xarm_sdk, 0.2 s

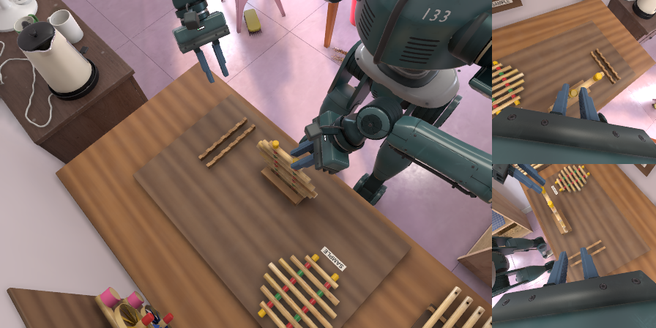R 427 -237 1115, 18 54 -82, 95 -31 0, 25. L 435 23 1052, 44 -45 -77, -71 -71 0, 21. Base. Camera 679 217 1721, -21 -36 -91, -72 68 -10
right.set_servo_cartesian([426.8, -237.3, 1114.6, 179.7, -35.0, 72.0])
right.set_gripper_position(193)
left.set_servo_cartesian([435.3, 22.5, 1052.3, 179.7, -39.2, -44.9])
left.set_gripper_position(159)
base.move(0.0, 0.0, 0.0)

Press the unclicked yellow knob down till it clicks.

right.set_servo_cartesian([426.6, -237.2, 1114.7, 179.7, -35.0, 72.0])
left.set_servo_cartesian([436.9, 22.3, 1055.3, 179.8, -31.2, -45.0])
base.move(-0.2, 0.0, 0.0)
